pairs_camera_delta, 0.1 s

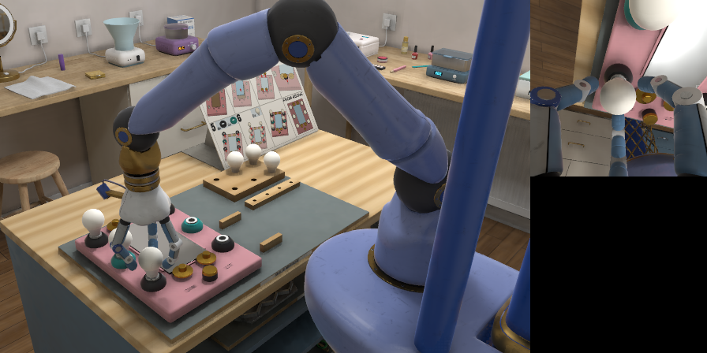R -209 146 1002, 0 89 46, 82 -26 51, 53, tips 0 -35 147, 30 17 147, -30 17 146. Base. Camera 696, 1 -89 -46

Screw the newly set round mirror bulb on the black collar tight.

position x=+0 y=+0 z=+0 rotation rx=+0.3 ry=-24.9 rz=-12.8 grip=+1 thumb thumb_x=+0 thumb_y=+0 thumb_z=+0 index index_x=+1 index_y=+0 index_z=-1 middle middle_x=+0 middle_y=+0 middle_z=+0 | base forward=+0 left=+0 turn_left=+0.0
